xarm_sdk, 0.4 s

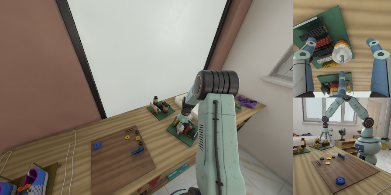R 388 -306 119, -1 1 -100, 49 87 0, 138, tips 0 -79 148, 66 38 148, -66 38 148. Base. Camera 48 172 780, 73 -36 -58, -44 -90 0
arm.set_servo_cartesian([388.1, -306.3, 119.1, 179.9, -0.6, 150.4])
arm.set_gripper_position(827)
arm.move_thumb(0.0, -79.5, 147.6)
arm.move_index(65.8, 37.8, 148.4)
arm.move_middle(-65.9, 37.8, 148.4)
base.move(0.0, 0.0, 0.0)

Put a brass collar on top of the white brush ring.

arm.set_servo_cartesian([388.1, -306.3, 121.2, 179.8, -0.6, 150.4])
arm.set_gripper_position(842)
arm.move_thumb(0.0, -76.2, 147.1)
arm.move_index(65.4, 37.6, 147.1)
arm.move_middle(-65.5, 37.7, 147.0)
base.move(0.2, 0.0, 0.0)
